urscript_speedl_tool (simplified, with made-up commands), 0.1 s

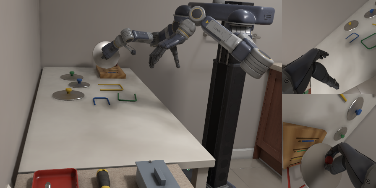R -190 343 1937, -31 30 90, -64 63 -43, 15, tips 15 30 124, 24 61 126, 6 59 125, -10 43 56, -22 42 51. L 119 250 1266, 0 100 0, 98 0 21, 96, tips 15 12 123, 21 -106 124, 4 -106 125, -13 -107 122, -28 -104 102. Base. Camera 487, 2 29 96, 100 -7 0

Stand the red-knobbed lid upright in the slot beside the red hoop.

right: speedl(in_tool([0.012, -0.103, 0.257, 0.52, -0.15, -0.55]), a=5)
right: rq_move(255)
right: set_thumb([0.000, 0.000, 0.000])
right: set_index([0.000, 0.000, 0.000])
right: set_middle([0.000, 0.000, 0.000])
right: set_ring([0.000, 0.000, 0.000])
right: set_little([0.000, 0.000, 0.000])
left: speedl(in_tool([0.000, 0.000, 0.000, 0.00, 0.00, 0.00]), a=5)
left: rq_move(0)
left: set_thumb([0.000, 0.000, 0.000])
left: set_index([0.000, 0.000, 0.000])
left: set_middle([0.000, 0.000, 0.000])
left: set_ring([0.000, 0.000, 0.000])
left: set_little([0.000, 0.000, 0.000])
set_base([0.000, 0.000, 0.00])
